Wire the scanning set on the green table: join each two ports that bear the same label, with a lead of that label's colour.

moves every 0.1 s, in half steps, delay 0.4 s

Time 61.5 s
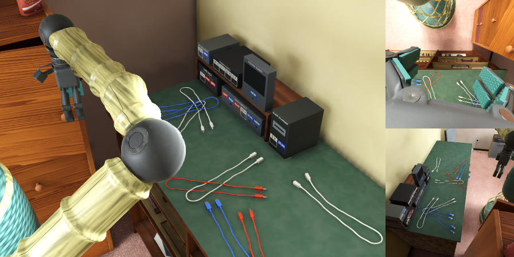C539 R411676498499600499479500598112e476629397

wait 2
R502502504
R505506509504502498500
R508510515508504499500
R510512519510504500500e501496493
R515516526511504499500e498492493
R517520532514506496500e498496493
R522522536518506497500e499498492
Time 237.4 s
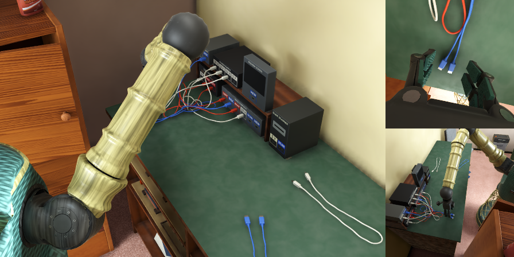C539 R453746589491600505542508410062e490621492

R496518505511498499500
R501516498
R506510487
R508506478
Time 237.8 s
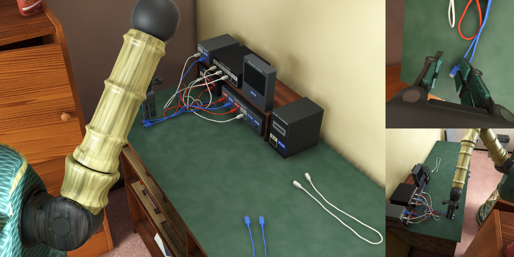C539 R448749592499593536542533416036e473608491

R510502472
R511500471
R510500472
R510500475
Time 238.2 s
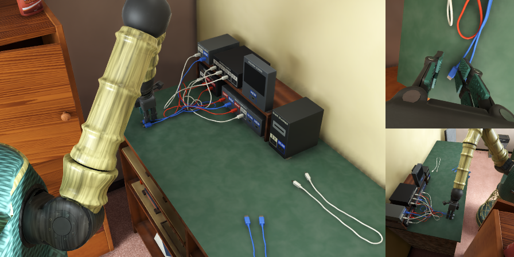C539 R449752590498592539543536417035e467606492

R507494485
R502488494497500500514
R504482498489498501500
R508478499476494504500e592538477
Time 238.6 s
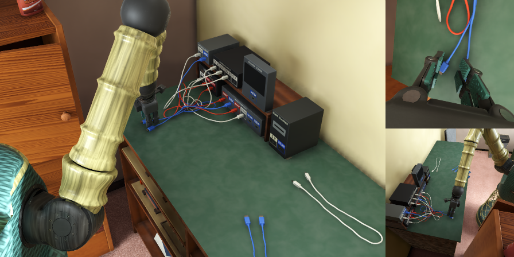C539 R452752585498592539543536417035e467604489

R511476499471490507500e584544487
R510482498466488506512e572550500
R511494496459484505500e560560521
R513502497459482505506e540558536
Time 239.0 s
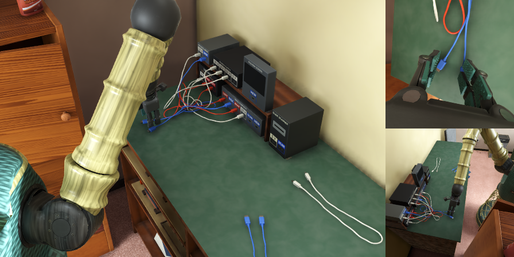C539 R453749583498594533544531415049e474605485

R508506499471486504500
R504504498483492502500
hold
hold
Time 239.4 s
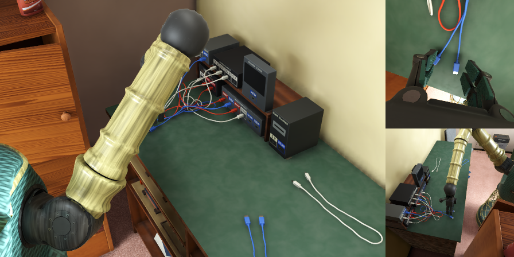C539 R455746582491599505552509415064e490616485

R500500500500500500500
hold
R503506500500496500460
R510522498498488499460
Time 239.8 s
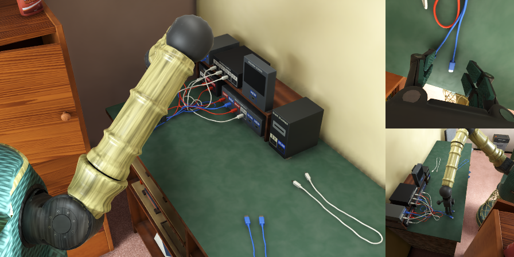C539 R456747582489599494556500417066e493622490

R513536497498484499460
R508538499500486500472
R503532500
R500520500
